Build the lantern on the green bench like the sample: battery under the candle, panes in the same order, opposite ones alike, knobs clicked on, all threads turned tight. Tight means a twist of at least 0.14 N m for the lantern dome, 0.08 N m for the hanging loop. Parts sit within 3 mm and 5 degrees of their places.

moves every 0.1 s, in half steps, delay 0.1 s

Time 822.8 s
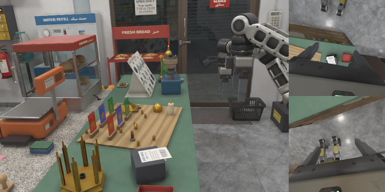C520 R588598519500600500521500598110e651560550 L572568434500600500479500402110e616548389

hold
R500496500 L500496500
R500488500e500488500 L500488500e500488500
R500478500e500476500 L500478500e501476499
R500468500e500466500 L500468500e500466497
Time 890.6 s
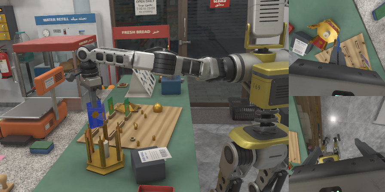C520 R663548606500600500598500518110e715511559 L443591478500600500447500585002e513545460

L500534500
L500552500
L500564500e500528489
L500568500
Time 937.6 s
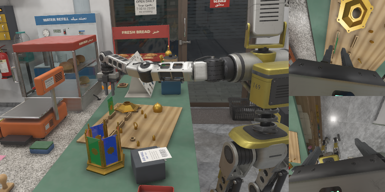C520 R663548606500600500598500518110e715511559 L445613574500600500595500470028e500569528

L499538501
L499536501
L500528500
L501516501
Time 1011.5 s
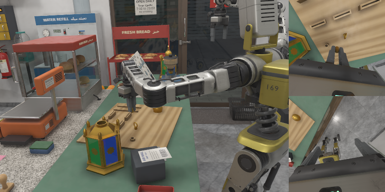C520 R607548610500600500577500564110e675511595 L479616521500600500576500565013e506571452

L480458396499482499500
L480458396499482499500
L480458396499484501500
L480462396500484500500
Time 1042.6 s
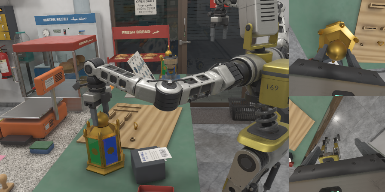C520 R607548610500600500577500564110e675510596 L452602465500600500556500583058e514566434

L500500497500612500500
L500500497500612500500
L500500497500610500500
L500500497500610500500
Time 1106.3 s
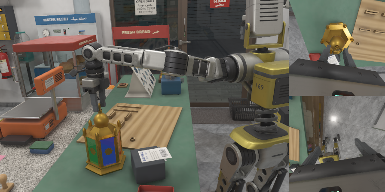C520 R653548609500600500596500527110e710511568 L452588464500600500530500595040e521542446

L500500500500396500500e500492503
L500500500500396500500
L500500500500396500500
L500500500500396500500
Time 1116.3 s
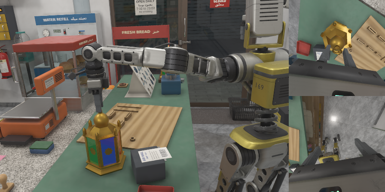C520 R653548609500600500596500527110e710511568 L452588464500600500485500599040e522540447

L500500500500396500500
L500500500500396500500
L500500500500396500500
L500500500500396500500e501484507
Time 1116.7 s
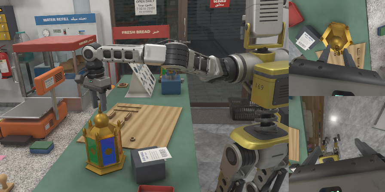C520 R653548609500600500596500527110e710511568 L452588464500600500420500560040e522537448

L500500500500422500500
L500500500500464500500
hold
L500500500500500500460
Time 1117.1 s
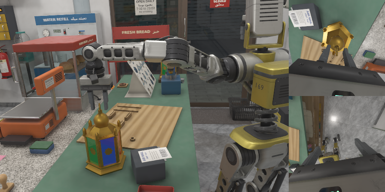C520 R653548609500600500596500527110e710511568 L452588464500600500400500510040e523534449

hold
hold
hold
hold
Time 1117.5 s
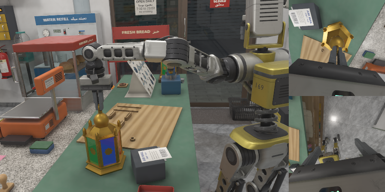C520 R653548609500600500596500527110e710511568 L452588464500600500400500509005e523534449

L500500500500528500500
L500500500500570500500
L500500500500596500500
L500500500500604500500e496522490
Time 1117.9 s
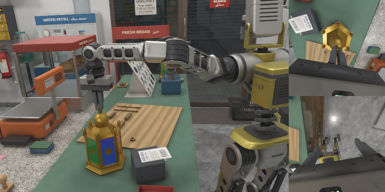C520 R653548609500600500596500527110e710511568 L452588464500600500406500533006e523535449

L500500500500604500500
L501500499500604500500
L501500499500604500500
L501500499500604500500
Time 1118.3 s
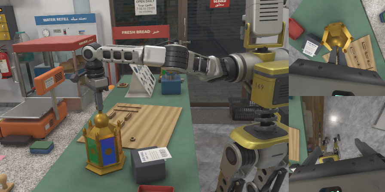C520 R653548609500600500596500527110e710511568 L452588464500600500456500590006e522539447

L501500499500604500500e496518496
L501502499499604499500
L501502499499604499500
L501500499500604500500
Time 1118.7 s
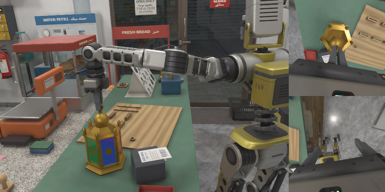C520 R653548609500600500596500527110e710511568 L452588465500600500532500595006e521542447

L502500496500604500500
L502502496500604500500
L500502497499604499500e496516498
L500502497497604500500
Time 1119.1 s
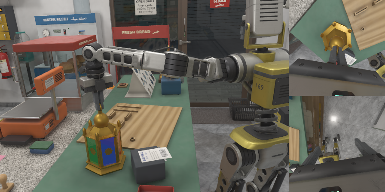C520 R653548609500600500596500527110e710511568 L452588465500600501590500544006e521544446

L500502497500578500500
L499500496500534500500
L499502496
hold
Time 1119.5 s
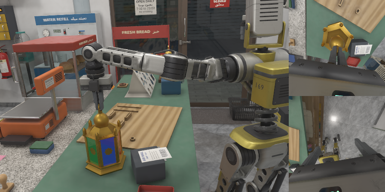C520 R653548609500600500596500527110e710511568 L452588465500600501600500491006e520546446

L500500500500500500500
hold
hold
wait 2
L499500499500500500534
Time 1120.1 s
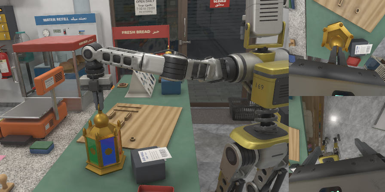C520 R653548609500600500596500527110e710511568 L452588465500600501600500491006e520546446

hold
hold
hold
L500500500500480500500
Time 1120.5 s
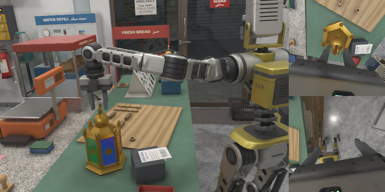C520 R653548609500600500596500527110e710511568 L452588465500600501600500491040e520546446

L501500499500438500500
L500502497500406500500
L501502499500398500500
L500500500500396500500e503494500
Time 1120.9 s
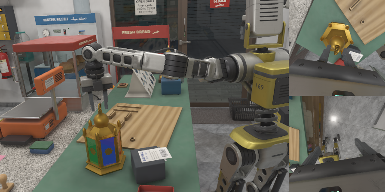C520 R653548609500600500596500527110e710511568 L452588464500600501592500540040e521544446

L500500500499396499500
L500500500500396500500
L500500500500396500500
L500498500500396500500e503490503
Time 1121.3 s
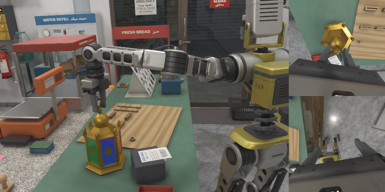C520 R653548609500600500596500527110e710511568 L452588464500600500537500593040e521542446

L500500500500396500500
L500500500500396500500
L500500500500396500500
L500500500500396500500e501488504
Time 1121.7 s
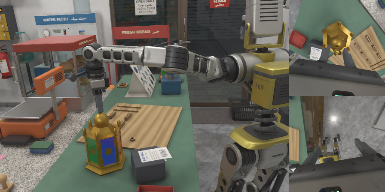C520 R653548609500600500596500527110e710511568 L452588464500600500461500592040e522539447

L500500500500396500500
L500500500500394500500
L500500500500394500500
L500500500500416500500e500490506
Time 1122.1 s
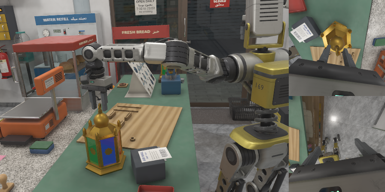C520 R653548609500600500596500527110e710511568 L452588464500600500407500537040e522536449

L500500500500458500500
hold
hold
L500500500500500500460
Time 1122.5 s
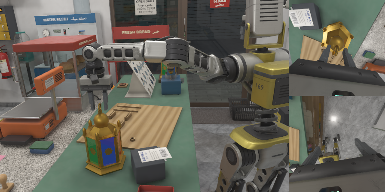C520 R653548609500600500596500527110e710511568 L452588464500600500400500509040e523534449

hold
hold
hold
hold
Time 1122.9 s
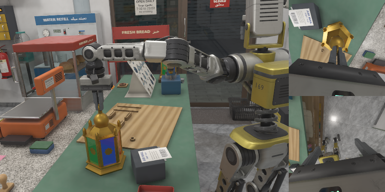C520 R653548609500600500596500527110e710511568 L452588464500600500400500509005e523534449

hold
L500500500500520500500
L500500500500560500500
L500500500500592500500
L500500500500604500500
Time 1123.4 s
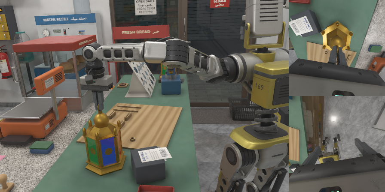C520 R653548609500600500596500527110e710511568 L452588464500600500407500538005e523535449

L500500500500604500500
L500500500500604500500e495524491
L501500499500604500500
L501500499500604500500
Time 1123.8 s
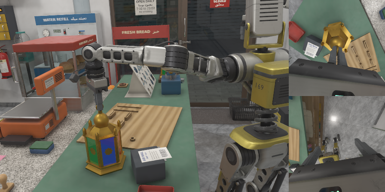C520 R653548609500600500596500527110e710511568 L452588465500600500461500592005e522539447

L501500499500604500500
L501502499500604500500
L501502499500604500500
L501502499500604500500
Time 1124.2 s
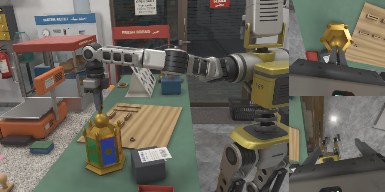C520 R653548609500600500596500527110e710511568 L452588465500600501538500593005e521542447

L501502499500604500500e494516497
L500502497500604500500
L500502497500604500500
L500502497499604501500
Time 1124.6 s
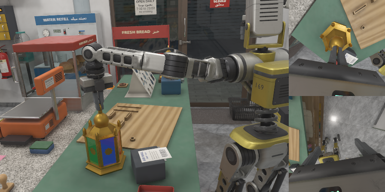C520 R653548609500600500596500527110e710511568 L452588465500600501592500539005e521544446

L500502497499586501500
L499502496499544499500
hold
hold
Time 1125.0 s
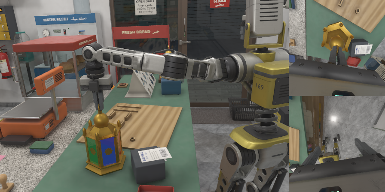C520 R653548609500600500596500527110e710511568 L452588465500600501600500491005e521545446

hold
hold
L499500499500500500500
hold
hold
hold
L500500500500500500500
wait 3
L500500500500500500535
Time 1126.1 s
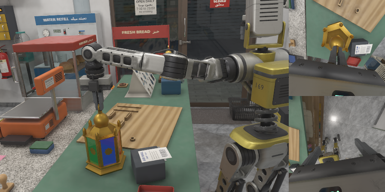C520 R653548609500600500596500527110e710511568 L452588465500600501600500490005e520545446

hold
hold
hold
L500500500500492500500
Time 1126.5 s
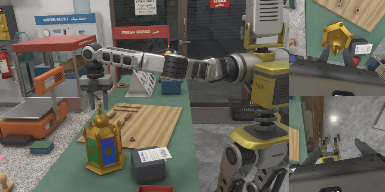C520 R653548609500600500596500527110e710511568 L452588465500600501600500490040e520545446

L499500499499454501500
L500502497499416501500
L501502499500400500500
L501500499501396499500e501494501
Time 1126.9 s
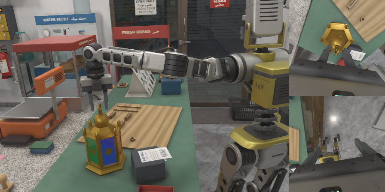C520 R653548609500600500596500527110e710511568 L452588464500600500595500532040e521544446

L500500500500396500500
L500500500500396500500
L500500500500396500500
L500500500500396500500
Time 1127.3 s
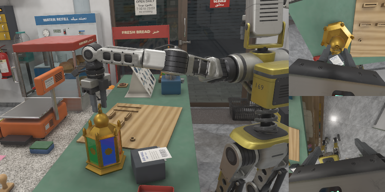C520 R653548609500600500596500527110e710511568 L452588464500600500545500590040e521542447

L500500500500396500500e500492503
L500500500500396500500
L500500500500396500500
L500500500500394500500
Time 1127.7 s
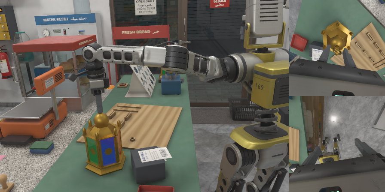C520 R653548609500600500596500527110e710511568 L452588464500600500468500595040e522539447

L500500500500394500500
L500500500500396500500e500488506
L500500500500396500500
L500500500500404500500
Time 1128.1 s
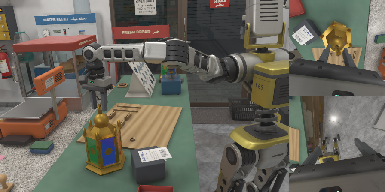C520 R653548609500600500596500527110e710511568 L452588464500600500410500544040e523535449

L500500500500440500500
L500500500500478500500
hold
L500500500500500500460
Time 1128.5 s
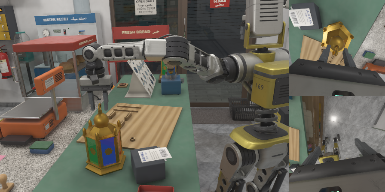C520 R653548609500600500596500527110e710511568 L452588464500600500400500508040e523533450

hold
hold
hold
L500500500500508500500
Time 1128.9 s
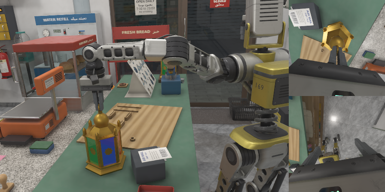C520 R653548609500600500596500527110e710511568 L452588464500600500400500508006e523533450

L500500500500542500500
L500500500500578500500
L500500500500594500500
L500500500500596500500e496522490
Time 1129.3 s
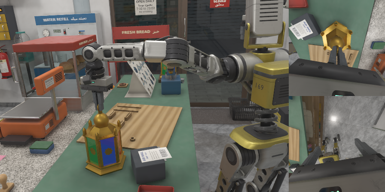C520 R653548609500600500596500527110e710511568 L452588464500600500411500546006e523534449

L500500500500598500500
L500500500500598500500
L501500499500598500500
L501500499500598500500
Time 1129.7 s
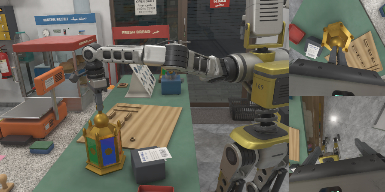C520 R653548609500600500596500527110e710511568 L452588465500600500465500594006e522538448

L501500499500598500500
L501502499500596500500e493518495
L501502499500596500500
L501502499500598500500
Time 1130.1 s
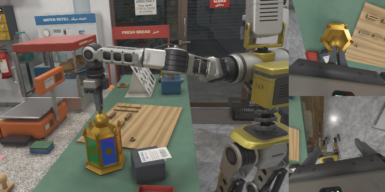C520 R653548609500600500596500527110e710511568 L452588465500600500537500593006e522541447

L501502499500598500500
L500502497499598499500
L500502497499598499500
L500502497500592500500e497514497
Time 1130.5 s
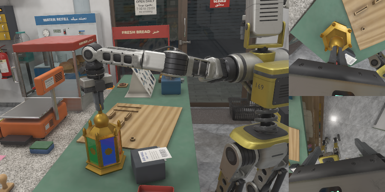C520 R653548609500600500596500527110e710511568 L452589465500600500590500544006e521543446

L500502497500568500500
L500504497500542500500
L500504497500530500500
L500504497500524500500
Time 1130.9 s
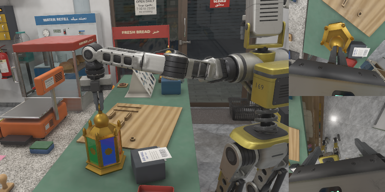C520 R653548609500600500596500527110e710511568 L452588465500600501600500500006e521545446

L499504499500516500500
hold
hold
hold
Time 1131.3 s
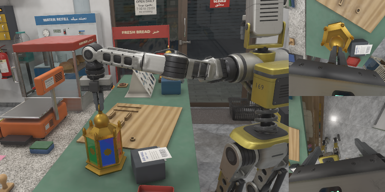C520 R653548609500600500596500527110e710511568 L452589464500600500600500492006e521545446

hold
L499504501500504500516
hold
hold
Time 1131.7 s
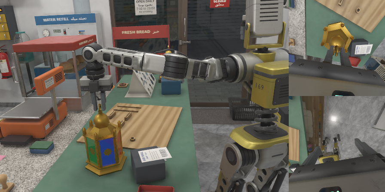C520 R653548609500600500596500527110e710511568 L452589464500600500600500491022e521545446

L500500500500500500500
L500492500
L500476500
L500460500
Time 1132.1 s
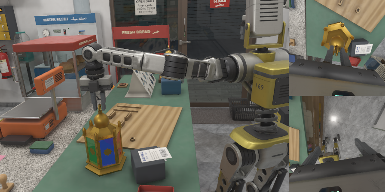C520 R653548609500600500596500527110e710511568 L452588464500600500600500491022e521545446

L503446500500498500500e501470513
L518448505500488500540e514462503
L545462513500472500540
L569478519500460500540
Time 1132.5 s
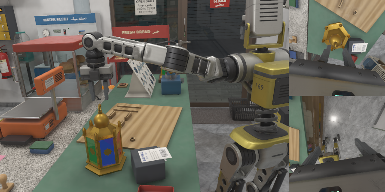C520 R653548609500600500596500527110e710511568 L455577465500600500600500497054e522539447

L583490522500450500540
L590494524500444500531
L591496525501444499500
L591496525501444499500e552514465
